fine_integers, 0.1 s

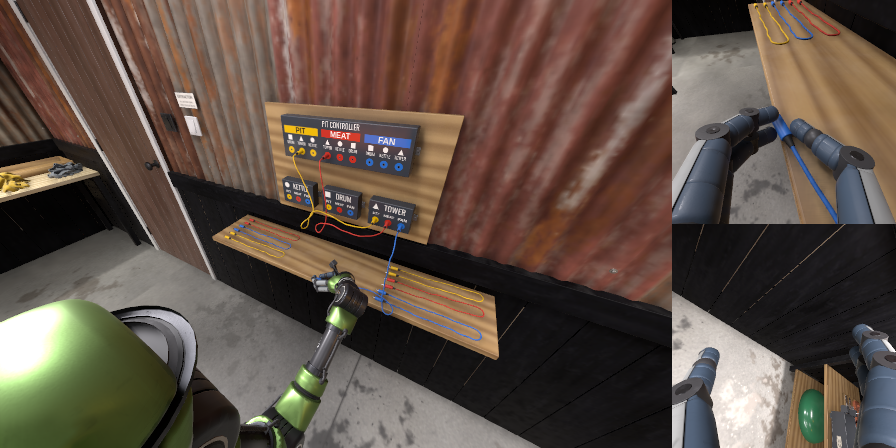R 383 -245 737, 85 -24 -47, 23 -63 74, 126, tips 0 -75 146, 12 74 147, -12 74 147. L 593 361 874, 20 87 -46, 96 -27 -10, 11, tips 0 15 145, 12 -14 147, -12 -14 146. Base. Head 27 34. Camera 110 41 1515, 73 38 -57, 46 -89 0
38274,-24457,73745,21236,7941,10951,12610,0,-7488,14558,1151,7370,14671,-1152,7370,14671,59264,36077,87426,-18101,-12752,-10048,1143,0,1475,14539,1151,-1377,14674,-1152,-1378,14642,0,0,0,4785,6001

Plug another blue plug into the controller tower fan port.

38282,-24466,73740,21232,7946,10943,12610,0,-7483,14560,1151,7360,14675,-1151,7360,14675,59272,36088,87453,-18095,-12738,-10047,502,0,975,14539,1151,-877,14674,-1151,-878,14642,-6,2,2,4785,6002
